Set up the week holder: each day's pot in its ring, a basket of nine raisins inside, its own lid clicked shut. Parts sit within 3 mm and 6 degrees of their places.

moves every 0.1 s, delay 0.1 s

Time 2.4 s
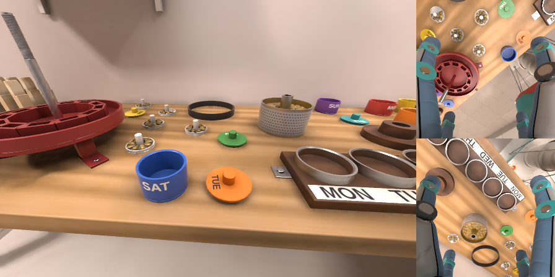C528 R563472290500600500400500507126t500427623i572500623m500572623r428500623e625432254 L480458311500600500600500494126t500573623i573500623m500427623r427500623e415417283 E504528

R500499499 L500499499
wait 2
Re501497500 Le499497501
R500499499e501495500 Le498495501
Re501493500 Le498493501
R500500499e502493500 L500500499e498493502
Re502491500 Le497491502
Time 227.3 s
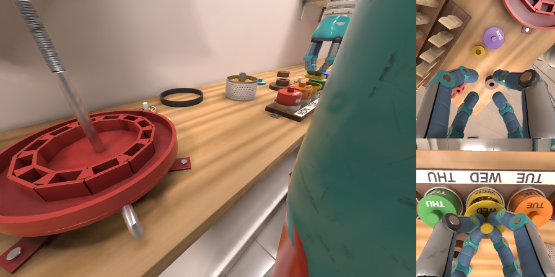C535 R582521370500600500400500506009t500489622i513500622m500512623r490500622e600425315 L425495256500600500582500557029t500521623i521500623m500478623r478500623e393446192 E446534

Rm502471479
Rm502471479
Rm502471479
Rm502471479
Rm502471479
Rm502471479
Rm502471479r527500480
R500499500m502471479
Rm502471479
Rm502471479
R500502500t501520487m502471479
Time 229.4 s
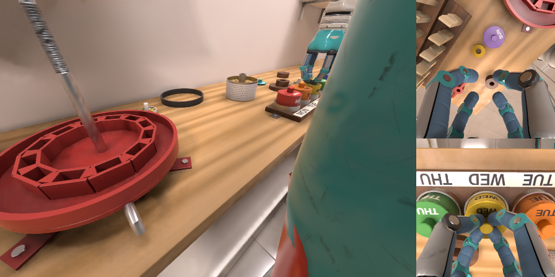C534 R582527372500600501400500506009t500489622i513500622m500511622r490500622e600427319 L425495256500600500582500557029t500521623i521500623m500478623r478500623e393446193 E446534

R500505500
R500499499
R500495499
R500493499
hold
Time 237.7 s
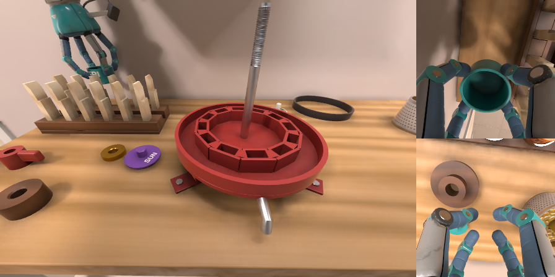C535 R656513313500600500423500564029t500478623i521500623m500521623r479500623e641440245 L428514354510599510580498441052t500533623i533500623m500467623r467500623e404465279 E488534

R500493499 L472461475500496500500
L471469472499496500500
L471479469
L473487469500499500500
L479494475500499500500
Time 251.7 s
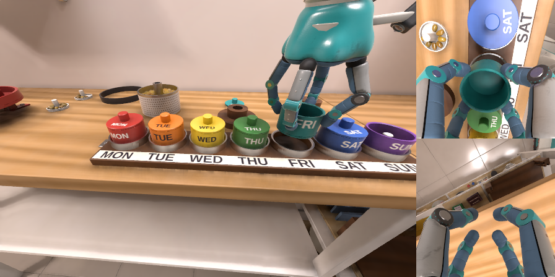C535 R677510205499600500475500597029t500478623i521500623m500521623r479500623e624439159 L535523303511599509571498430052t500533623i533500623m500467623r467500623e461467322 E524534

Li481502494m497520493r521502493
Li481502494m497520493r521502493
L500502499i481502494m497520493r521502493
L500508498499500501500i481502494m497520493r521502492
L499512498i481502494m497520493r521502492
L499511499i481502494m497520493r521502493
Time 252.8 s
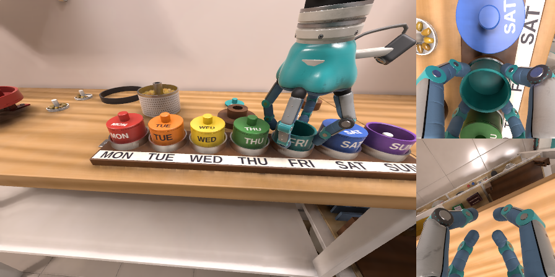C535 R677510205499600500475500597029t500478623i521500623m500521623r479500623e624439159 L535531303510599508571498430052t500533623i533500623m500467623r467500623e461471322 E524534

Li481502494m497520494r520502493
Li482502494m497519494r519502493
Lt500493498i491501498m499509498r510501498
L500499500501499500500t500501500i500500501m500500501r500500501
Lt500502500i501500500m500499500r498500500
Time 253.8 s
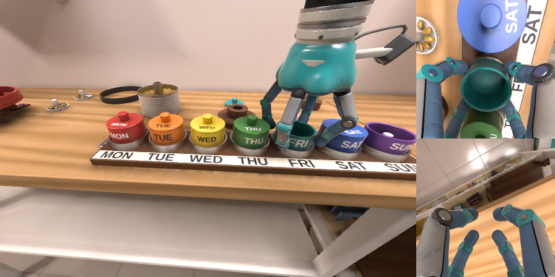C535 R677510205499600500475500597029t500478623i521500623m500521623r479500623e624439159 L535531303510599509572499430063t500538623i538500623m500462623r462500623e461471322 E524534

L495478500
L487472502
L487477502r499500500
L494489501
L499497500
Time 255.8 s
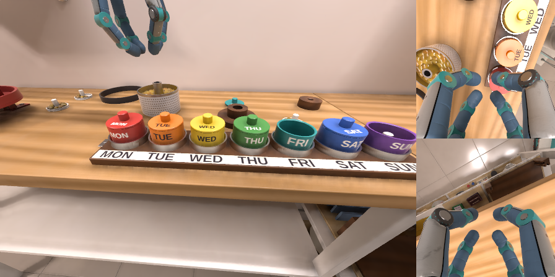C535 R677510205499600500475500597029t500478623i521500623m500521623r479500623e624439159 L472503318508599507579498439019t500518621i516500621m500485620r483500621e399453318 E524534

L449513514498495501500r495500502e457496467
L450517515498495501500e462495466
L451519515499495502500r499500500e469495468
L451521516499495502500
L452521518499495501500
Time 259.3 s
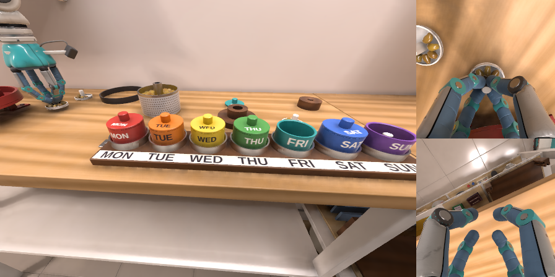C535 R677510205499600500475500597029t500478623i521500623m500521623r479500623e624439159 L392533351500600501593500464007t500510623i509500623m500490624r488500624e367453289 E524534

L533490476500493500500
L540490472500492500500
L543489471500491500500m499514493
L544486472500491500500
L544483474499490499500
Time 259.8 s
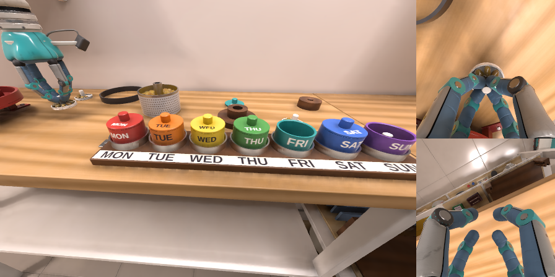C535 R677510205499600500475500597029t500478623i521500623m500521623r479500623e624439159 L411528338499600501597501477007t500510623i509500623m500490624r488500624e367450286 E524534

L544480476499490499500
L543477478500490500500e510499515
L543475481500489500500m499514492e514500520
L543472483500489500500m499514492
L542472484499489500500m499514492
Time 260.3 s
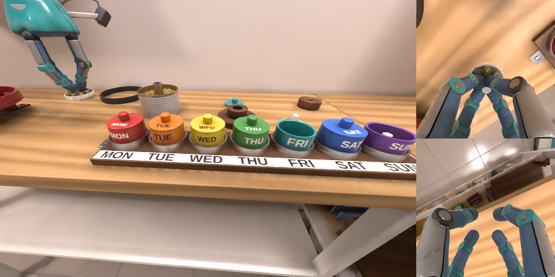C534 R677510205499600500475500597029t500478623i521500623m500521623r479500623e624439159 L435516326499600501600501495006t500510623i509500623m500490624r488500624e371450293 E524534

L542471485499489499500m498514492
L544472486500488499500m498514492
L545474487500488500500m498514492
L546476488500489500500m498514492
L548479488500489500500m498514492
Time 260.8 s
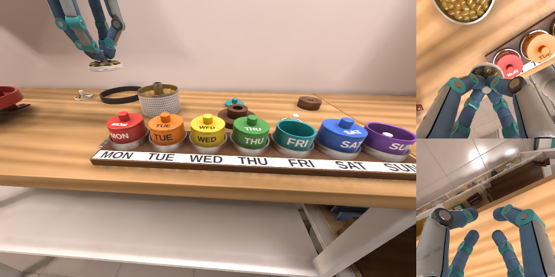C535 R677510205499600500475500597029t500478623i521500623m500521623r479500623e624439159 L458502319500600500599500516006t500510623i509500623m500490624r488500624e385451308 E524534

L549483488500488500500m498514492
L550488488500488500500m498514492e552494523
L551493489500489500500m498514493e553495519
L552499489500489499500m498514493e554496514
L552504489500489499500m498514493e553501511
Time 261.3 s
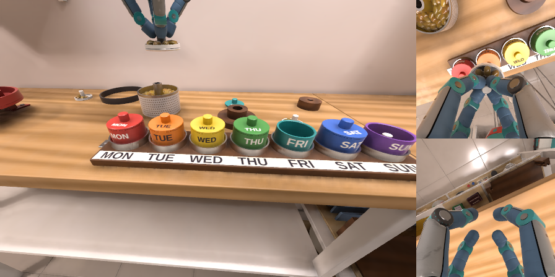C535 R677510205499600500475500597029t500478623i521500623m500521623r479500623e624439159 L488496312499600500593500538007t500510623i509500623m500490624r488500624e418449323 E524534

L551508490500490500500m498514493r516500492e554502507
L550512490500490500500m498514492e551506504
L549516490500490499500m497514492e550508500
L547519490500490499500m497514492
L546521491500491499500t499490495i489500493m497515492r516500491
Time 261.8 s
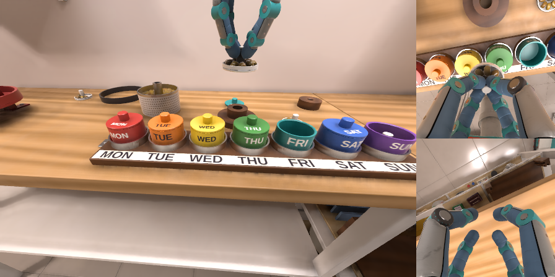C535 R676510205499600500475500597029t500478623i521500623m500521623r479500623e624439159 L513503308499600500585500553006t500510623i509500623m500490624r489500624e440451325 E524534

L544524491500491500500t499491495i490500494m497514492
L539526492500492500500t499490495i489500494m497515492r517500491
L532526493501493499500t499489494i487500492m497517490r518500489
L521520496501495499500t499489494m497517490r519500489
L512513497t499489494m497517490
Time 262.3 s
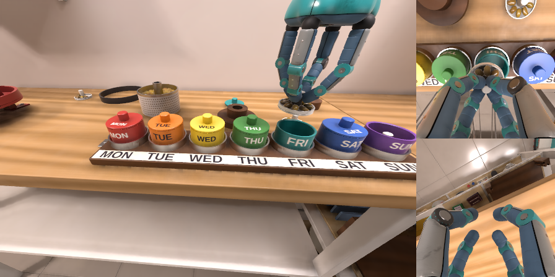C535 R677510205499600500475500597029t500478623i521500623m500521623r479500623e624439159 L533516304500600500576500565006t500510623i509500623m500490624r489500624e463458321 E524534

L505506498500499500500t499489494m497517490r518500490
L501501499t499489494m497517490
Lt499489494m497517490
Lt499490495i490500494m497515492r516500491
Lt499491496i491500495m497514493r515500492
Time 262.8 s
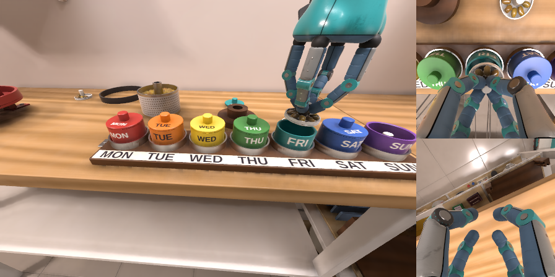C535 R677510205499600500475500597029t500478623i521500623m500521623r479500623e624439159 L536519304499600500575500566006t500510623i509500623m500490624r489500624e466460320 E524534

Lt499491496m497514493r516500491
L498501499t499491495m497514492
L497505499500500499500t499491495m497514492r517500491
L497508499t499491495m497514492
L498510500t499491495m497514492
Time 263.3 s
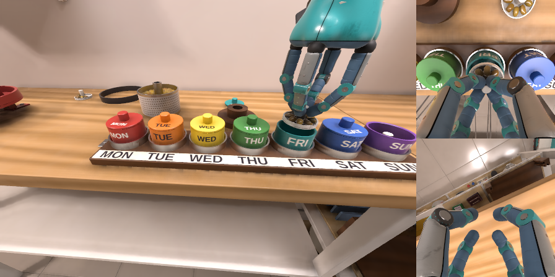C535 R677510205499600500475500597029t500478623i521500623m500521623r479500623e624439159 L535521303500600500575500566007t500510624i509500623m500490624r489500624e465461320 E524534

L500512500t499491495m497514492r517500490
L500513499t499491495m497514492
L500513499t499491495m497514492
L500511499t499491496m497514493
L500507499t499490495m497514492
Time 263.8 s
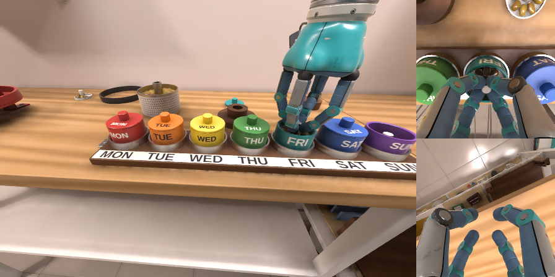C535 R677510205499600500475500597029t500478623i521500623m500521623r479500623e624439159 L535528303500600500575500566007t500510623i509500623m500490624r489500624e465465320 E524534

Lt499490495i490500494m497515492
Lt499490495m497515492
Lt499490494i489500494m496516491r518500489
Lt499490494m496516491
Lt500495497i494500497m498508496r510500495
Lt500500501i499500500m500501500r500500501
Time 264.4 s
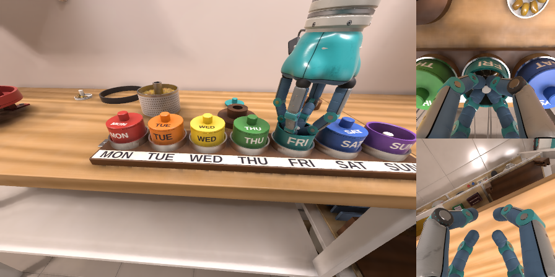C535 R677510205499600500475500597029t500478623i521500623m500521623r479500623e624439159 L535529303500600500575500566006t500510623i509500623m500490624r489500624e465466320 E524534

L500498500499500500500t500501500i502500500m500498500r498500500
Lt500502500i503500500m500497500r498500500
L499497500t500504499i504500499m500496499r497500499
L499496499t500508499i508500500m500492499r493500499
L500493499t500511499i511500500m500489499r489500499
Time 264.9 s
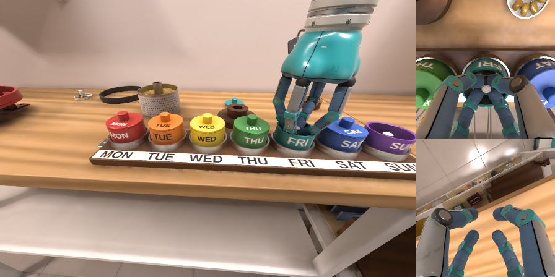C535 R677510205499600500475500597029t500478623i521500623m500521623r479500623e624439159 L535529304500600499575500566014t500514624i513500623m500486624r486500624e465466320 E524534

L500489499t500508500r492500500
L498486503r495500499
L496486509m500498500
L492489520r499500500
L488493534500501500500
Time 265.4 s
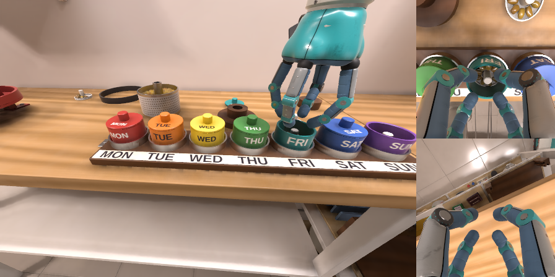C535 R677510205499600500475500597029t500478623i521500623m500521623r479500623e624439159 L534524305500600499575500566033t500523623i523500623m500477623r477500623e464463321 E524534

L485497544
L484501548
L485504548501501500500
L486506548
L487507548
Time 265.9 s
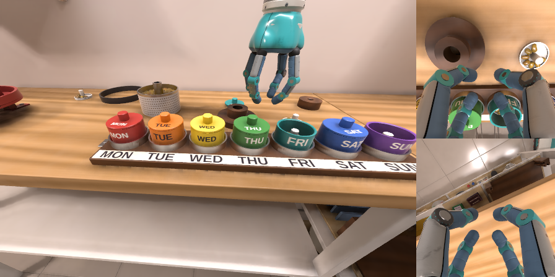C535 R677510205499600500475500597029t500478623i521500623m500521623r479500623e624439159 L527524328500600499576500565033t500523623i523500623m500477623r476500623e455464324 E524534

L487509549
L488510546500501500500
L490510541
L492508532
L494505521
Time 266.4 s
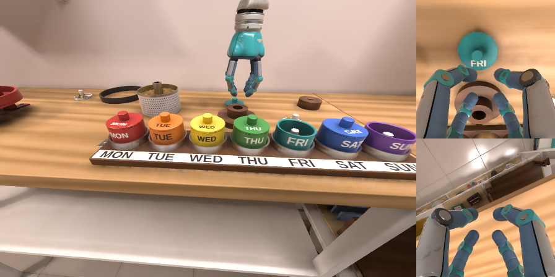C535 R677510205499600500475500597029t500478623i521500623m500521623r479500623e624439159 L520529353500600499577501564033t500523623i523500623m500477623r476500623e454468324 E524534

L497502511
hold
hold
hold
L499505498501500500500t500494500i496500500m500505500r506500500
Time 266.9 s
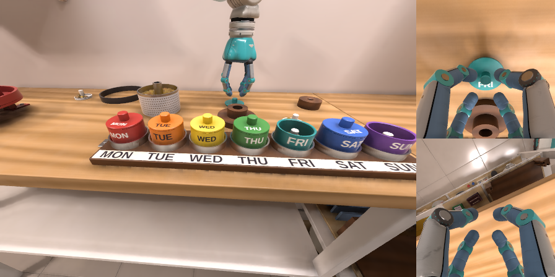C535 R677510205499600500475500597029t500478623i521500623m500521623r479500623e624439159 L519531359500600499577500564033t500523623i523500623m500477623r476500623e456470324 E524534

L499512497
L499514498t500494500i496500500m500505500r506500500
L500511499t500494500i495500500m500505500r506500500
L500506499t500494500m500505500r506500500
L500503499t500494500i495500501m500505500r506500500
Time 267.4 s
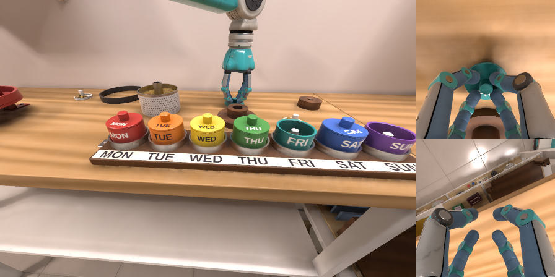C535 R677510205499600500475500597029t500478623i521500623m500521623r479500623e624439159 L519537358500600500577500564019t500515624i518500623m500483623r484500624e456472324 E524534

Lt500494500i495500500m500506500r506500500
Lt500499500i495500500m500506500r506500500
Lt500500499i494500499m500501499r505500499
L498501499t500490495i488500494m500513493r513500493
L499497499t500481489i477500485m500524485r523500484
L500491498t500476484i469500476m500531477r531500475
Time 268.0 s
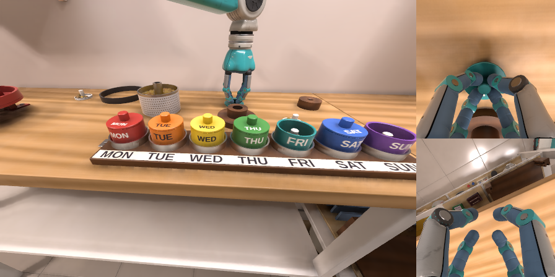C535 R677510205499600500475500597029t500478623i521500623m500521623r479500623e624439159 L519537358500600500577500564012t500512624i514500624m500486624r489500624e456473324 E524534

L505482490r530500476
L511478480m500531477r529500477
L516477469t500479486
L518478461
L517481457500499500500
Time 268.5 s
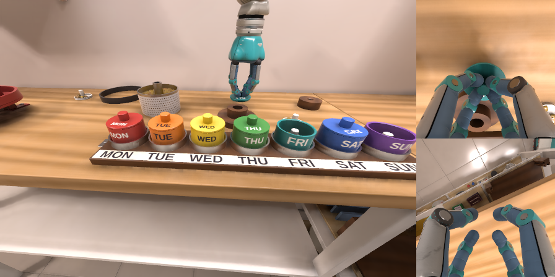C535 R677510205499600500475500597029t500478623i521500623m500521623r479500623e624439159 L523529350500600500577500564009t500509623i513500623m500487623r490500623e456468324 E524534

L515485455
L512488453
L511491452500499500500
L509493451
L508494451
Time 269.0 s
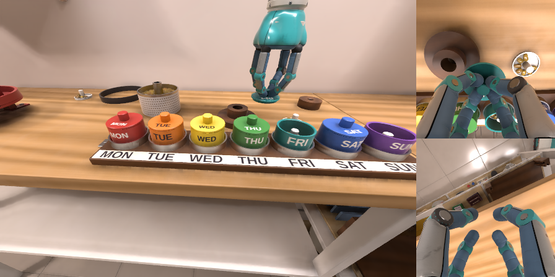C535 R677510205499600500475500597029t500478623i521500623m500521623r479500623e624439159 L531522326500600501576499565009t500509623i513500623m500487623r490500623e459463323 E524534

L507495456
L506496462
L504498473499499500500
L503499483
L501500492
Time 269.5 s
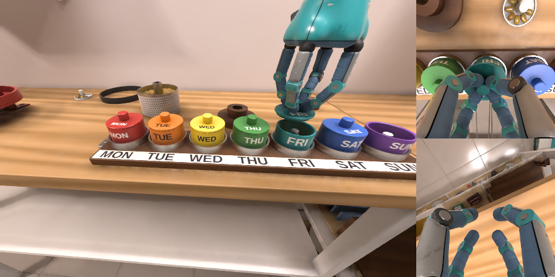C535 R677510205499600500475500597029t500478623i521500623m500521623r479500623e624439159 L535520304500600500575500566009t500509623i513500623m500487623r490500623e465461320 E524534

hold
hold
hold
hold
L501504500500509500500i469499476m501531476r528499478
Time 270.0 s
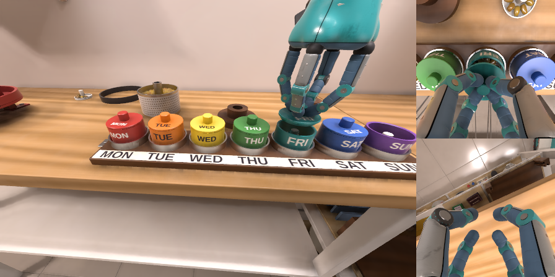C535 R677510205499600500475500597029t500478623i521500623m500521623r479500623e624439159 L535521303500600500575500566009t500509623i513500623m500487623r490500623e465461320 E524534

L502509500500516500500
L502510499500513500500
L501508499500506500500i469499476m501531477r528499478
L500507499
L499508499
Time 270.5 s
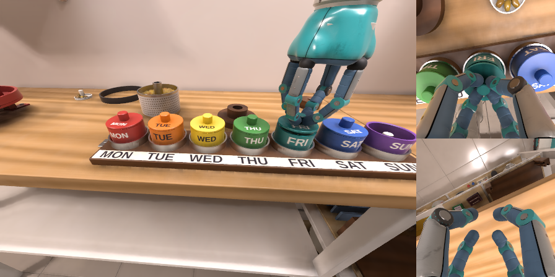C535 R677510205499600500475500597029t500478623i521500623m500521623r479500623e624439159 L536525303500600500585500553009t500509623i513500623m500487623r490500623e466464320 E524534

L499511499i470499477m501531477r528499478
L499514499m501531477r528499478
L499514500t500478485i470500478r529500477
L499513500
L499508500
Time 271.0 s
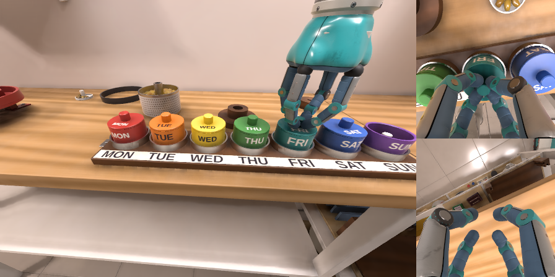C534 R677510205499600500475500597029t500478623i521500623m500521623r479500623e624439160 L536526304501600501585499553009t500509623i513500623m500487623r490500623e466465320 E524534

L499502500
L499497500
L499493500
L499492499
L500495499
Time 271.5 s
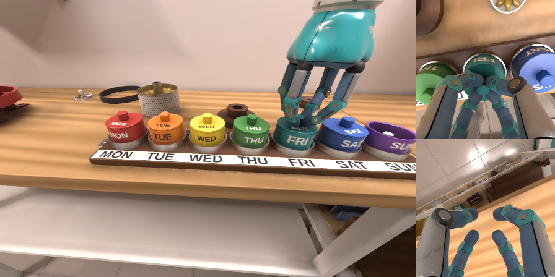C535 R676510205499600500475500597029t500478623i521500623m500521623r479500623e624439159 L535525303500600500585500553009t500509623i513500623m500487623r491500623e466464320 E524534

hold
hold
hold
L499500499500496500500
L499502499500491500500
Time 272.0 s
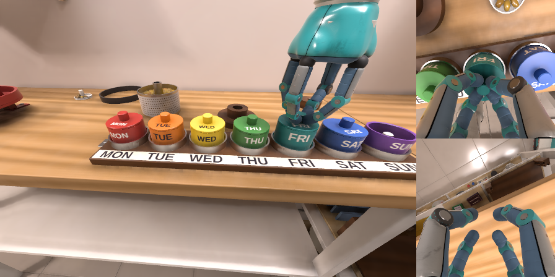C535 R677509205499600500475500597029t500478623i521500623m500521623r479500623e624439159 L536524303500600500585500553009t500509623i513500623m500487623r491500623e466463320 E524534

L499504500500489500500
L500503500500489500500
L500501499
hold
hold
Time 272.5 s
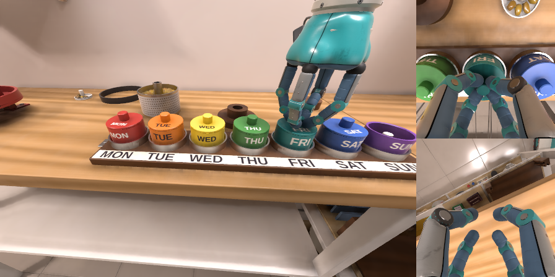C535 R677510205499600500475500597029t500478623i521500623m500521623r479500623e624439159 L536526303500600500576500566009t500509623i513500623m500487623r490500623e466464320 E524534

hold
hold
E503500
E519499
E548496
L500500500500499500500 E581494
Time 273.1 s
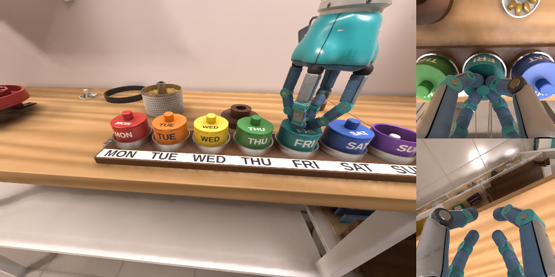C534 R676510199499600500479500598029t500478623i521500623m500521623r479500623e621439154 L538526302500600500578500562009t500509623i513500623m500487623r490500623e469464321 E526534

E604492
E610491
E596492
E565494
hold
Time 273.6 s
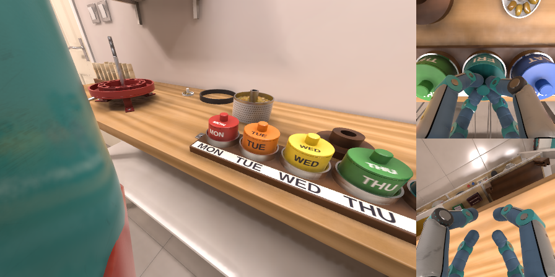C532 R639511116499600500530500596029t500478623i521500623m500521623r479500623e570440104 L570527273500600500599500517009t500509623i513500623m500487623r490500623e519465324 E555532

hold
hold
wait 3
L499499500t500481488i473500482m500527482r525500482
L499498500t500492496i488500494m500512494r512500494
Lt500501500i501500500m500499500r499500500
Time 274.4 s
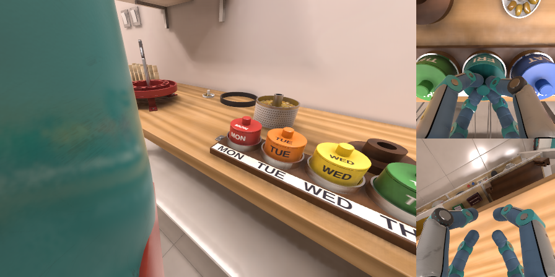C532 R630511105499600500537500593029t500478623i521500623m500521623r479500623e560440099 L573527267500600500600500509009t500509623i513500623m500487623r490500623e526465322 E560531

L499498500t500502500i502500500m500498500r498500500
L499498500t500503499i502500499m500498499r498500499
L499497500t500503499i503500499m500497499r497500499
L499490500t500511500i510500500m500490500r489500500
L499480501i509500500m500491500
L495468508i505500500m500495500
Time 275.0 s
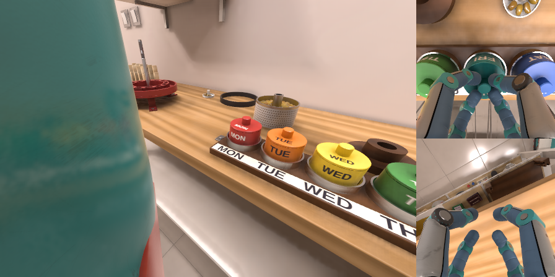C532 R630511105499600500537500593029t500478623i521500623m500521623r479500623e560440099 L573525267500600500600500509021t500516623i518500623m500482623r485500623e526464322 E560531

L489460516i501500500m500499500
L482460527
L477465534500501500500
L473471539
L470477540
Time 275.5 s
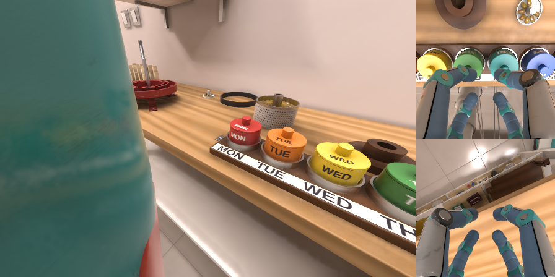C532 R630511105499600500537500593029t500478623i521500623m500521623r479500623e560440099 L566507278500600500600500509033t500523623i523500623m500477623r477500623e518454332 E560531

L467481540500501501500
L465484540
L464487540501501500500
L462489539
L461491538500501500500e448494522
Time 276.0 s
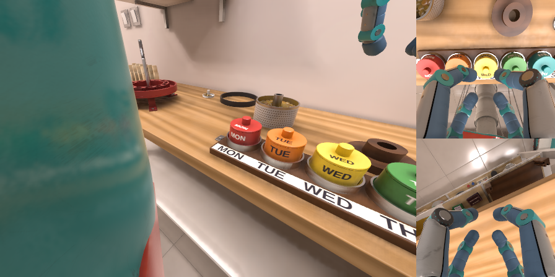C532 R630511105499600500537500593029t500478623i521500623m500521623r479500623e560440099 L548497300500600500600500507033t500523623i523500623m500477623r477500623e496450349 E560531

L459493536
L458496535500501501500
L456497534
L455498532500501500500
L454499531500502500500
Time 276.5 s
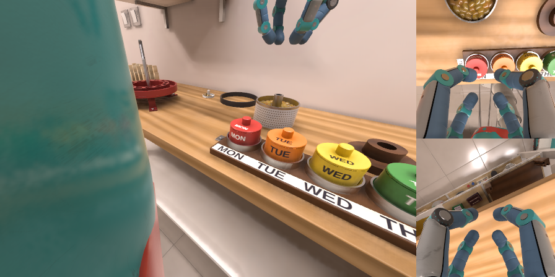C532 R630511105499600500537500593029t500478623i521500623m500521623r479500623e560440099 L526495319500600500600500506033t500523623i523500623m500477623r477500623e466448359 E560531

L454500530
L454502529
L453503528501501501500
L453503528
L452503528500501500500
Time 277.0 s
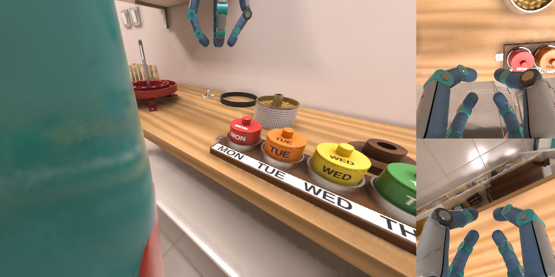C532 R630511105499600500537500593029t500478623i521500623m500521623r479500623e560440099 L502496335500600500600500503033t500523623i523500623m500477623r477500623e432445353 E560531

L452504527
L452505527500501500500e456492463
L453506528e463495464
L453506528500502500500e469496465
L452506528e476496468
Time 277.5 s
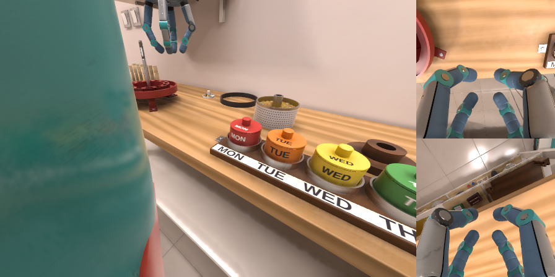C532 R630511105499600500537500593029t500478623i521500623m500521623r479500623e560440099 L476499350501600500600499502033t500523623i523500623m500477623r477500623e406441334 E560531

L453506528e480498472
L454506529501501501500e485499477
L455506530e489500483
L455507531500502500500e493501489
L456507533e496502494
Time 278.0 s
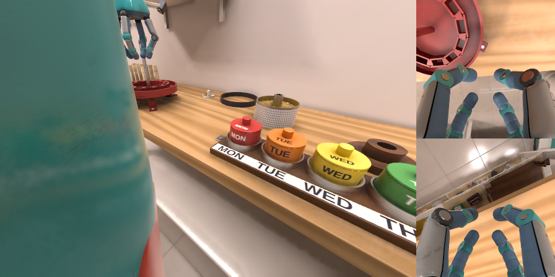C532 R630511105499600500537500593029t500478623i521500623m500521623r479500623e560440099 L451503365500600500600500500033t500523623i523500623m500477623r477500623e396439320 E560531

L460506532e499502500
L476503521501501501500e500501502
hold
L500499500
hold
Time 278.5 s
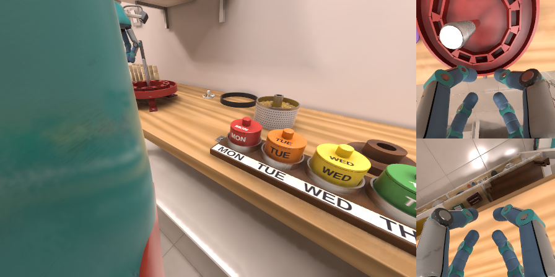C532 R630511105500600500537500593029t500478623i521500623m500521623r479500623e560440099 L435506378500600500600500498033t500523623i523500623m500477623r477500623e395440319 E560531

L498499503
L486502517
L472506532
L467508541
L469508544500501500500e513509525
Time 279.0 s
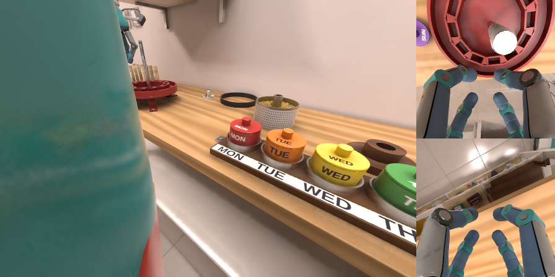C532 R630511105499600501537500593029t500478623i521500623m500521623r479500623e560440099 L429508384500600500600500498033t500523623i523500623m500477623r477500623e396441322 E560531

L473510546e518512530
L477514547
L482521546
L486528542
L491534531
